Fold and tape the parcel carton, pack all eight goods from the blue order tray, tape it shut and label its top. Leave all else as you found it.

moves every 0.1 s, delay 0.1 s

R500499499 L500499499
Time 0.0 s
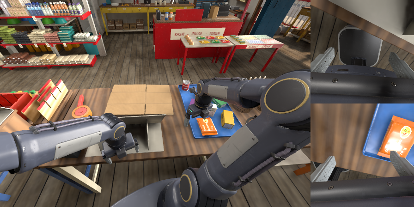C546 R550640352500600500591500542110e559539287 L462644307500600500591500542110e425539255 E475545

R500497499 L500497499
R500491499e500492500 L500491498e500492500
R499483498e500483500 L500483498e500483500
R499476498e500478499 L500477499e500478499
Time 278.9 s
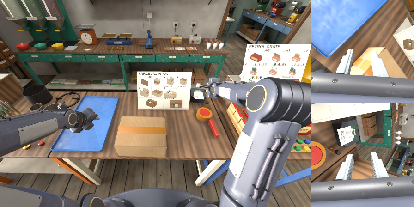C545 R579624409513557581509418557035e561548297 L417636351501582557570459558035e415539256 E500545

hold
R501503501
R505520513
R509540526500499500500
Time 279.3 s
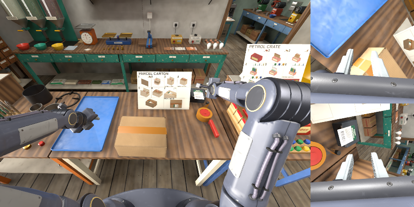C545 R579625410513557581509418557035e561548298 L417636351501582557570459558035e415539256 E500545

R512551532
R511553532
R509554528501499500500
R506553522
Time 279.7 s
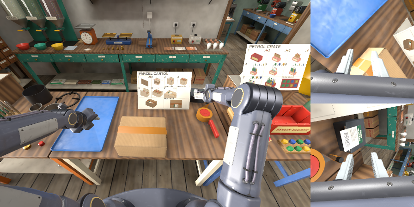C545 R583644422513558581509418557035e566563313 L417636351501582557570459558035e415539256 E500545

R504547515
R501539509500499500500
R500521503
hold
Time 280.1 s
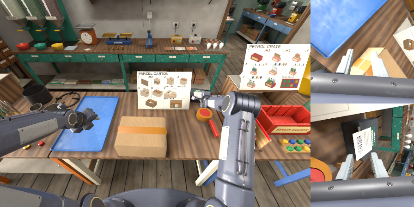C545 R585665430512558581508418557035e569579324 L417636351501582557570459558035e415539256 E500545

hold
hold
R502513509500499500500
R504524520
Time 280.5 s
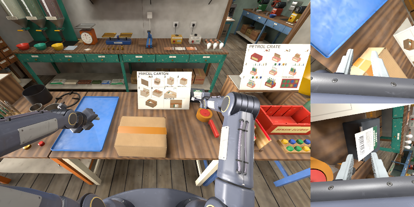C545 R585667431511557581508418557035e569581325 L417636351501582557570459558035e416539256 E500545

R505524524500499500500
R503513522501499500465
R502503512
R501497503
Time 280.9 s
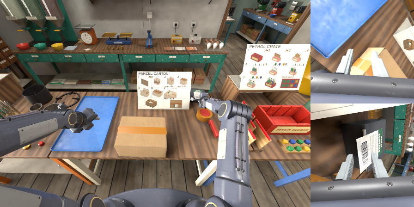C545 R587676440510557581507418557035e573595329 L417636351501582557570459558035e415539256 E500545

R500495499
R500495499
hold
hold
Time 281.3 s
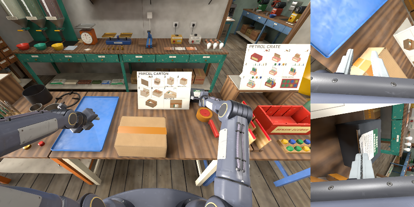C545 R587673441510556582507417556002e573595329 L417636351501582557570459558035e416539256 E500545

hold
R499502495
R499497494
R499489491
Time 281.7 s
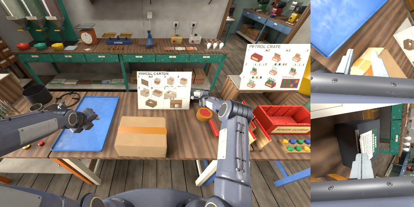C545 R587673441510555583507417555000e573595329 L417636351501582557570459558035e415539256 E500545

R498478488
R498468489
R498464489
R499459490
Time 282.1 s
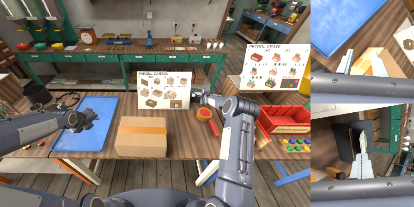C545 R587663437510557582507418556000e573586326 L417636351501582557570459558035e416539256 E500545

R499454491
R499452492
R496456492499499500500
R483475487497494499500
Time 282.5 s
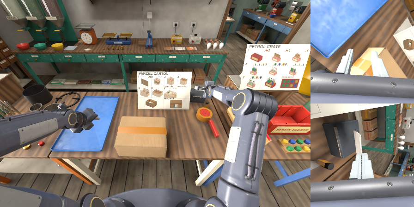C545 R586646434510557582507418557000e573573319 L417636351501582557570459558035e415539256 E500545

R468496480495488498500
R462507477494485498500
R460507476494485498500
R460506475494485498500
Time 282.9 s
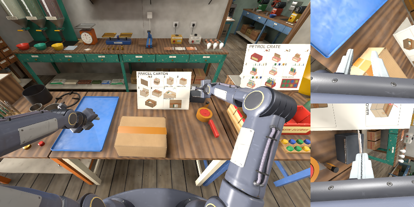C545 R573642426498563578494422563000e576566312 L417636351501582557570459558035e415539256 E500545

R460504474495484499500e510495490
R461504473495484499500
R460504473495484499500
R462503472496484499500
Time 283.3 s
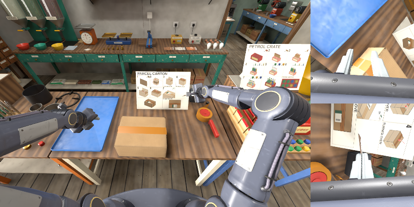C545 R556644415483569571478427565000e580563308 L417636351501582557570459558035e415539256 E500545

R461502470496483500500
R462501470497484500500
R462501470497484500500
R461500469497483500500
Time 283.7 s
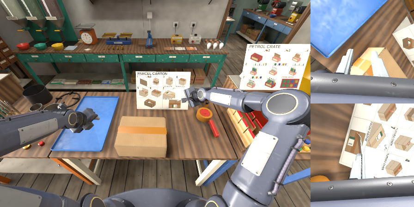C545 R540645403468572561462431562000e584563305 L417636351501582557570459558035e415539256 E500545

R463498468498483501500
R464497468498484501500
R463497467499483501500
R464496467499483502500
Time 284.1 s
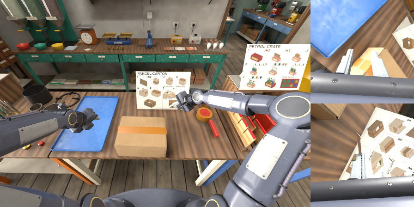C545 R524644390454574549448433553000e587563303 L417636351501582557570459558035e415539256 E500545

R465495466499484502500
R466495466500484502500
R466494465500483503500
R467493464500483504500
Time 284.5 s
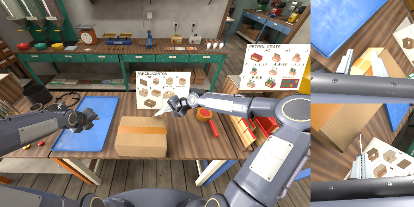C545 R509643375442573536439431539000e590565302 L417636351501582557570459558035e415539256 E500545

R468492465501484504500
R468491464501484504500
R469491464501484504500
R470490463501484505500
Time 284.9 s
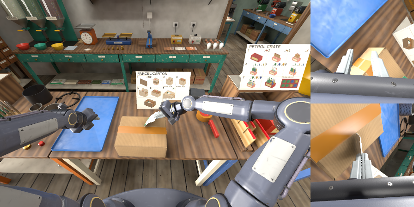C545 R495639361431569522435427523000e593568303 L417636351501582557570459558035e415539256 E500545

R471489463502485505500
R472488464502485505500
R473488465502485505500
R484493478501491504500
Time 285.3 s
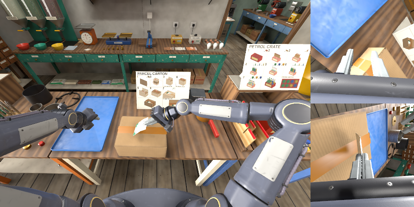C545 R483635345423563507437423506000e594572306 L417636351501582557570459558035e415539256 E500545

R494497491
hold
hold
R500517499
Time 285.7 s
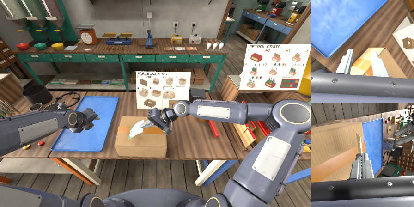C545 R480634342421561503439421502000e594574308 L417636351501582557570459558035e415539256 E500545

R501532499
R505533499
R510527499
R514524498e508512501
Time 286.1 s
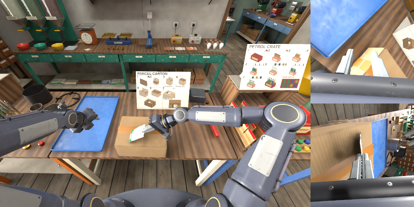C545 R481645341421561503439421502000e594580311 L417636351501582557570459558035e416539256 E500545

R514523498
R510521499
R507517499500500500514
R503510499
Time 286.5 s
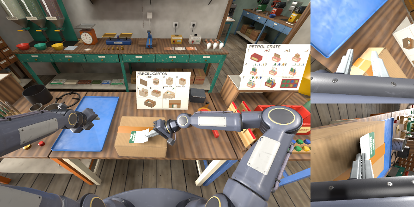C545 R486655341421561503439421502000e598586312 L417636351501582557570459558035e415539256 E500545

R502505499
R502502499
R502500499
R508497499
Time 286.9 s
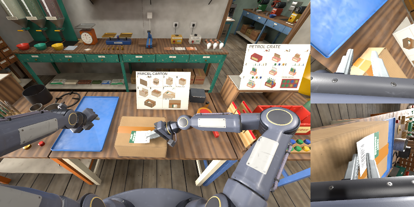C545 R486658341421561503439421503014e598588313 L417636351501582557570459558035e415539256 E500545

R516494499500500499486
R520490498500500496500
R517488498500500492500
R505490499500500489500
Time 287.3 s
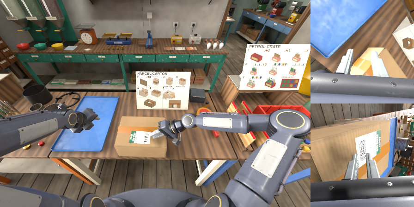C545 R492655341423563503437422503014e602586308 L417636351501582557570459558035e415539256 E500545

R494494499499499488500
R492497499500500492500
R497498500500500496500
R501499499500500499500
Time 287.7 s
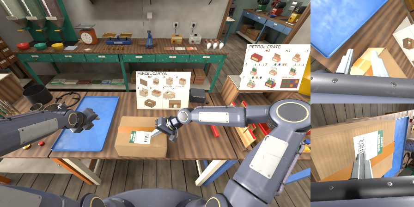C545 R492653341433574503426433503000e594574307 L417636351501582557570459558035e416539256 E500545

hold
hold
hold
R491508499500500496500
R484517499500500493500
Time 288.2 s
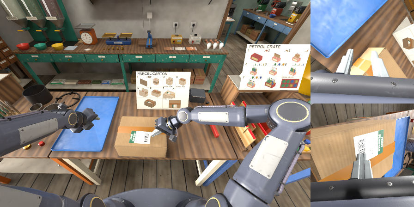C545 R492652341433574503426433503000e593573307 L417636351501582557570459558035e415539256 E500545

R486519499
R495517500500500498500
R501510499
R500501499
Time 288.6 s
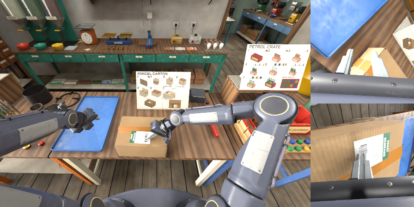C545 R487660341438579502421438503000e585573313 L417636351501582557570459558035e416539256 E500545

R491494500
R481488500
R475492499
R477500499
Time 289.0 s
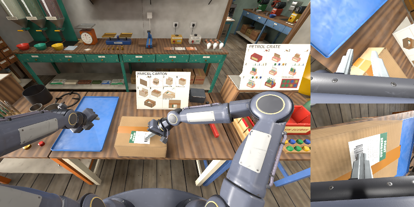C545 R484658342438579502421438503000e581571314 L417636351501582557570459558035e415539256 E500545

R486507499
R496510499
R501507500
R499501499
